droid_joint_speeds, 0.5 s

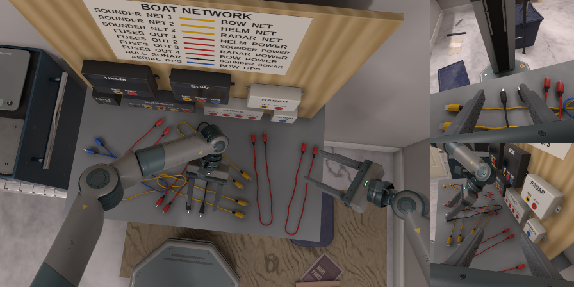R joints 75 79 -87 100 -46 47 -66, 574 -384 263, 36 72 -59, 89 -45 0, 78. L joints 67 -2 -92 58 -71 103 -123, 442 -64 71, -70 7 -71, 10 99 0, 75. Torso joints 830. Base. Camera 394 -110 1271, 21 2 -98, 11 -99 0

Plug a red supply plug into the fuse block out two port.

[0.00, 0.00, 0.00, 0.00, 0.00, 0.00, 0.00, 0.39, -0.08, -0.01, -0.04, -0.05, -0.06, -0.07, -0.04, 0.75, 0.000, 0.000, 0.000, 0.000]
